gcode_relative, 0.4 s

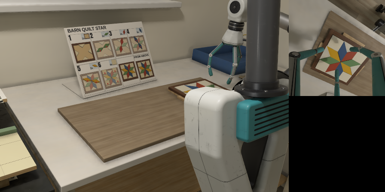R 551 -523 894, 3 1 -100, -3 100 1, 95, tips 0 -54 200, 47 27 200, -47 28 200. Base. Camera -221 446 1316, 74 -53 -41, -56 -83 7

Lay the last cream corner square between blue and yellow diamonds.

G91 G1 X13.2 Y14.5 Z16.7 A0.0 B0.0 C0.0 S95.3
